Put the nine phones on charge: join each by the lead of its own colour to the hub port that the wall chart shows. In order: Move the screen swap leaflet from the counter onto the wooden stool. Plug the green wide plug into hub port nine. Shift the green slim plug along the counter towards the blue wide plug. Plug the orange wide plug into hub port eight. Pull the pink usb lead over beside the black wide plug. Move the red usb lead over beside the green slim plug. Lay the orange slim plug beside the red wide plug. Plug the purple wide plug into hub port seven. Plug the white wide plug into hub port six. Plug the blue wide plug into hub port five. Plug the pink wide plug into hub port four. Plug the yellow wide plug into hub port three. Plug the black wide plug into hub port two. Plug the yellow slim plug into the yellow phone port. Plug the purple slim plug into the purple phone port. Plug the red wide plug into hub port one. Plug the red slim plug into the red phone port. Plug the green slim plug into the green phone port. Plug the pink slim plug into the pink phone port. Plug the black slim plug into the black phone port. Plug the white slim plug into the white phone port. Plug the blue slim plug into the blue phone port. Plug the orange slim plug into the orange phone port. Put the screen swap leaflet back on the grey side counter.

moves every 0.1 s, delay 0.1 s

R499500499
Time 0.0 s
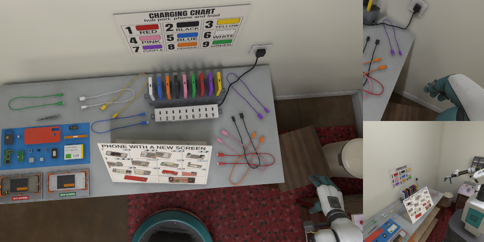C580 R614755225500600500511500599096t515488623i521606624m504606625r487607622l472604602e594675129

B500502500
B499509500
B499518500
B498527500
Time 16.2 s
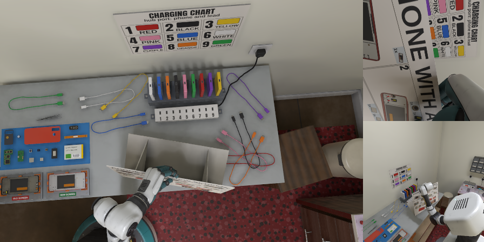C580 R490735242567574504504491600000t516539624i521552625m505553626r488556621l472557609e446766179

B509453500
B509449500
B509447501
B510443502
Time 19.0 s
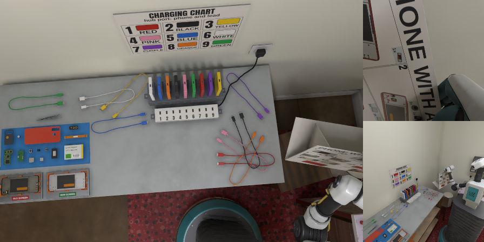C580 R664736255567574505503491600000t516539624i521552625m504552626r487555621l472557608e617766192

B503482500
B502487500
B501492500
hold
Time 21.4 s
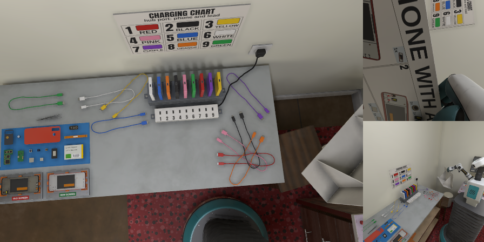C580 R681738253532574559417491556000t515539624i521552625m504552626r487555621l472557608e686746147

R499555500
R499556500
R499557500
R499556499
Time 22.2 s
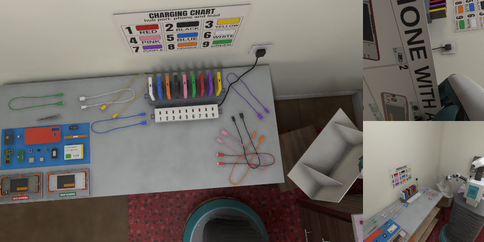C580 R681783253529574560416490553000t515539624i521552625m504552626r487555621l472557608e679763135

R499556499
R499556499
R499553500
R498548500
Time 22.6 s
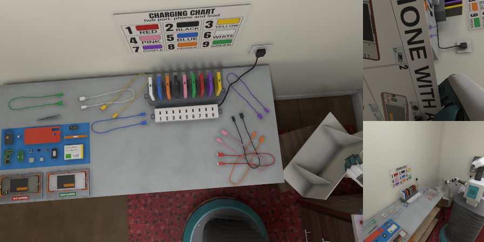C580 R681807253529574560416490553000t515539624i521552625m504552626r487555621l472557608e669774136

R498541499
R499533499
R499525500
R499518500t500516494
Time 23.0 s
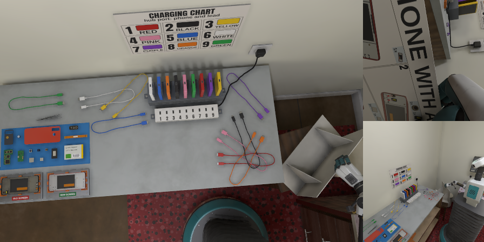C580 R681825253529574561416490553000t515539624i521552625m504552626r487555621l472557608e662780139

R499508499
R499502499
hold
hold
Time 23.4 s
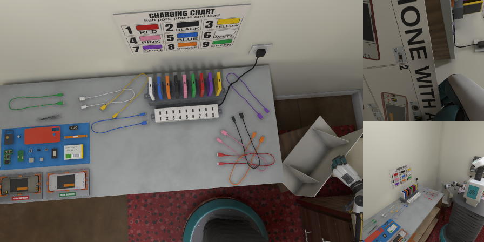C580 R681830253529574560416490553000t515539624i521552625m504552626r487555621l472557608e660781140

hold
hold
R498498499
hold
hold
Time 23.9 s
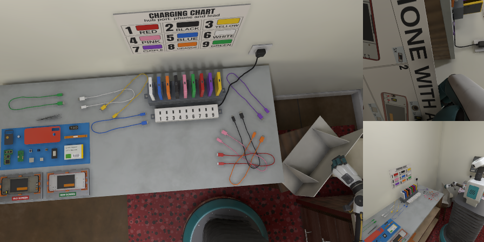C580 R681830253529574560416491553000t515539624i521552625m504552626r487555621l472557608e660781140

R499499499
hold
hold
R500502500
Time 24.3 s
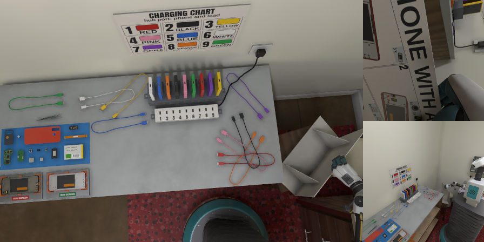C580 R680830253529574560416491553000t515539624i521552625m504552626r487555621l472557608e660781140

R501504501
R501505501500501499500
R500505501
R499505500
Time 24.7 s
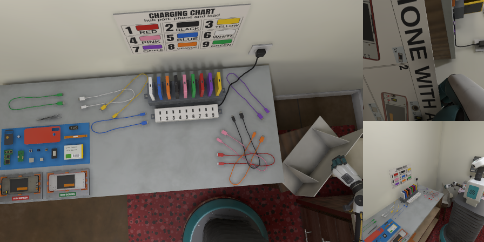C580 R681831253530574560416491553000t515539624i521552625m504552626r487555621l472557608e660781141

R499505500
R499506499
R499506499
R499505499
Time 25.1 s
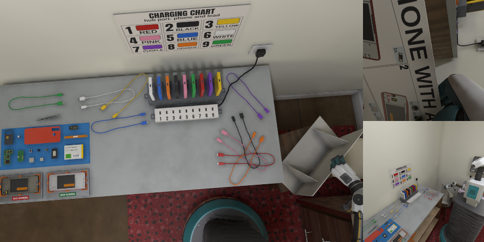C580 R681834253531574560416491554000t515539624i521552625m504552626r487555621l472557608e658782141

R499505500
R499506500
R499506499
R499505499
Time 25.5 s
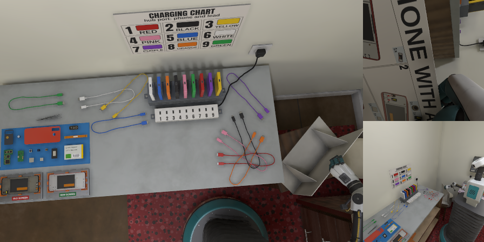C580 R681836253531574560416491553000t515539624i521552625m504552626r487555621l472557608e658782142

R499505500
R499506500
R499506500
R499505500
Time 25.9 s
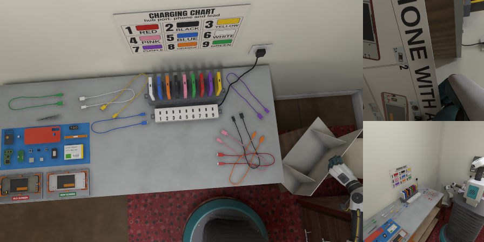C580 R681839253531574560416491553000t515539624i521552625m504552626r487555621l472557608e657783143

R500505499
R499505499
R499505500
R499506499
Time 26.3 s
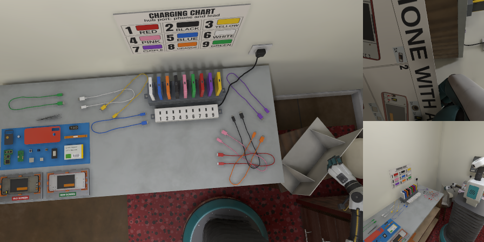C580 R681841253531574560416491553000t515539624i521552625m504552626r487555621l472557608e656783144

R499507499
R499499499
R500499499
hold
